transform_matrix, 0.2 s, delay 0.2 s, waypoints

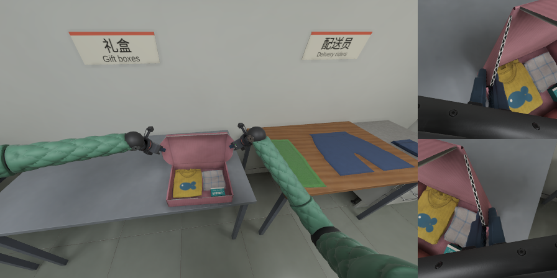R 770 -197 258, 53 36 -77, 56 -83 0, 6. L 772 217 258, 52 -38 -76, -58 -81 1, 6. Base. Camera 149 -5 819, 78 -6 -62, -8 -100 0
right matrix: 0.633 0.563 0.532 0.770 0.430 -0.827 0.363 -0.197 0.644 -0.001 -0.765 0.258; gripper: 0.006
left matrix: 0.623 -0.582 0.523 0.772 -0.441 -0.813 -0.380 0.217 0.646 0.006 -0.763 0.258; gripper: 0.006
base: 0.000 0.000 0.000

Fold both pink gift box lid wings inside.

right matrix: 0.692 0.418 0.589 0.766 0.322 -0.909 0.266 -0.189 0.646 0.005 -0.763 0.258; gripper: 0.008
left matrix: 0.682 -0.441 0.583 0.768 -0.337 -0.897 -0.285 0.210 0.649 -0.002 -0.761 0.258; gripper: 0.008
